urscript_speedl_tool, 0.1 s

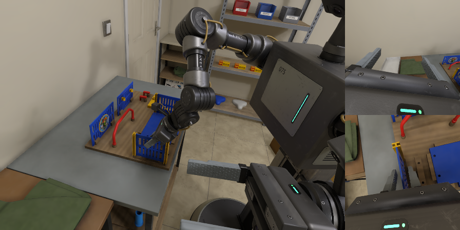R -31 535 558, -56 82 14, 24 0 97, 30. L 48 205 135, -98 7 16, 17 36 92, 110. Base. Camera 653, 6 58 81, 99 -11 0

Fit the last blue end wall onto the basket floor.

speedl(in_tool([0.000, 0.000, 0.000, 0.03, -0.01, 0.03]), a=5) # right
rq_move(254) # right
speedl(in_tool([0.000, 0.000, 0.000, 0.00, 0.00, 0.00]), a=5) # left
rq_move(0) # left
set_base([0.000, 0.000, 0.00])
